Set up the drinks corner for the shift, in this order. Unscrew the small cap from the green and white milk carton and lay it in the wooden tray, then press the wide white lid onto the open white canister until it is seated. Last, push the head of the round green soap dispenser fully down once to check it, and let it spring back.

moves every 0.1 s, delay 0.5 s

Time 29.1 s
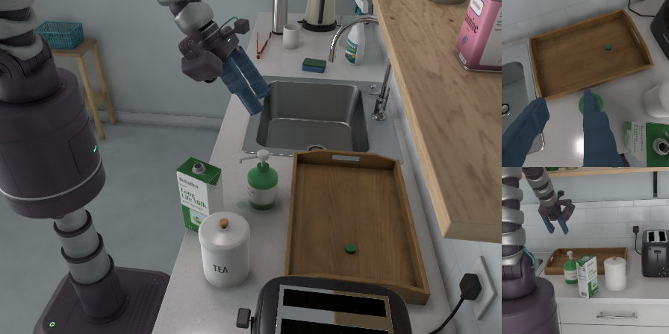C539 R505629460555582483470500404060e424519481

hold
hold
hold
hold
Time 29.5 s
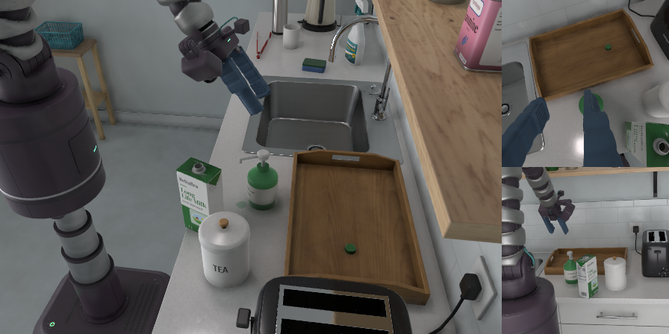C539 R505629460555582483470500404060e424519481

hold
hold
hold
hold
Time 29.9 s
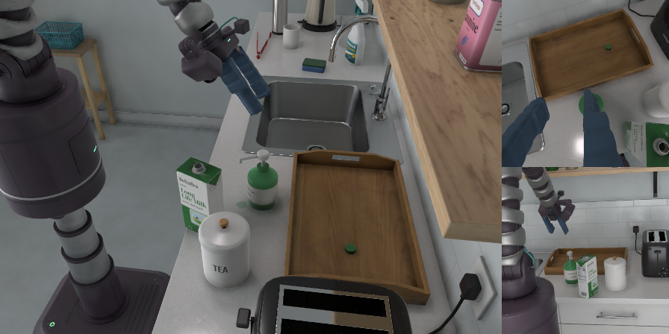C539 R505629460555582483470500404060e424519481

done
